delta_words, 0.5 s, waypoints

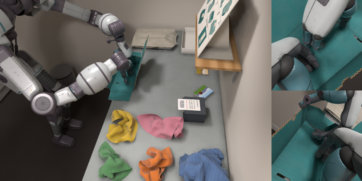R -115 905 1022, 8 100 0, 20 -1 98, 69, tips 20 12 153, 29 103 154, 6 101 155. L -168 875 1143, -44 88 16, -84 -47 29, 74, tips 21 -5 153, 30 -99 155, 6 -99 155. Base. Camera 1728, -5 71 70, 100 7 0

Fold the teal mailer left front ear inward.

R down 18 near 2 tipnear 1 tipleft 1 close 3t501501500i502497500m500500500 L right 5 down 11 tipnear 1 tipright 1 close 47t501452493i500500500 B500500500
